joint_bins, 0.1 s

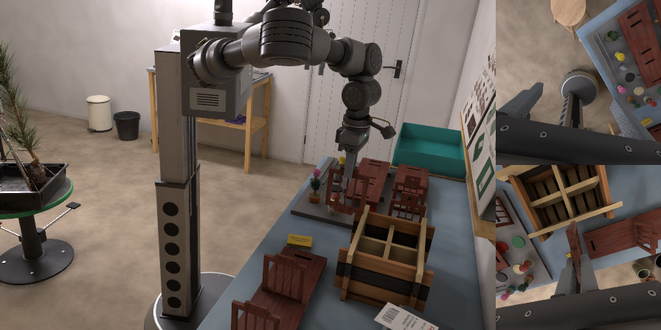R joints 121 51 -126 111 -73 14 -14, 480 -391 299, 0 1 -100, -35 -94 -1, 9. L joints 149 54 -126 136 -78 33 -166, 361 359 424, 0 0 -100, 50 -87 0, 110. Torso joints 888. Base. Camera 360 -1390 732, -13 91 -40, 99 16 4

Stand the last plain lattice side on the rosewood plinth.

127 127 128 128 128 128 129 1 128 128 128 128 128 128 128 255 128 128 128 124
